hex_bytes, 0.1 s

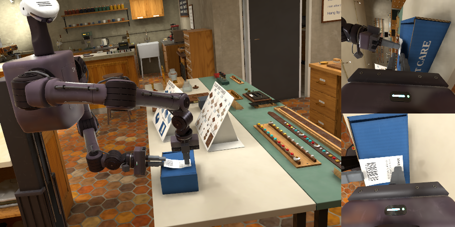R 2 593 1199, 1 97 24, 100 0 -1, 0. L -98 585 1199, 99 14 -1, -14 99 1, 12. Base. Camera 687, -3 30 95, 99 11 0

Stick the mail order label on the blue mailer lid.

800800800800800800FED8027F077E800800800E40800800800
